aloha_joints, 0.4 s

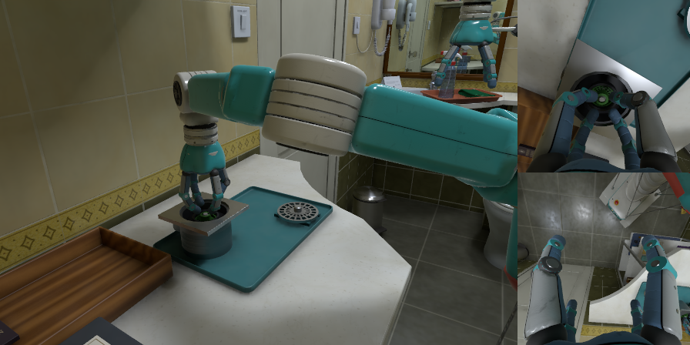R joints 137 28 -89 66 134 -97 -23, 419 21 288, 0 0 -100, 0 100 0, 126, tips 0 -73 123, 72 0 123, 0 72 123, -72 0 123. L joints 115 105 -118 79 -71 84 -78, 392 644 95, 1 1 -100, 35 -94 0, 26, tips 0 20 123, 21 0 123, 0 -19 123, -19 0 123. Torso joints 312. Base. Camera -227 746 400, 88 -30 -36, -33 -94 -2
[2.013, 1.828, -2.065, 1.384, -1.239, 1.469, -1.368, 0.21, 0.000, 0.020, 0.123, 0.021, 0.000, 0.123, 0.000, -0.019, 0.123, -0.019, 0.000, 0.123, 2.388, 0.483, -1.552, 1.156, 2.330, -1.696, -0.398, 1.00, 0.000, -0.073, 0.123, 0.072, 0.000, 0.123, 0.000, 0.072, 0.123, -0.072, 0.000, 0.123, 0.312, 0.000, 0.000, 0.000]

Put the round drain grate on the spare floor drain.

[2.057, 1.820, -1.996, 1.513, -1.260, 1.533, -1.204, 0.24, 0.000, 0.021, 0.123, 0.022, 0.000, 0.123, 0.000, -0.022, 0.124, -0.021, 0.000, 0.124, 2.388, 0.483, -1.552, 1.156, 2.330, -1.696, -0.398, 1.00, 0.000, -0.073, 0.123, 0.072, 0.000, 0.123, 0.000, 0.072, 0.123, -0.072, 0.000, 0.123, 0.312, 0.000, 0.000, 0.000]
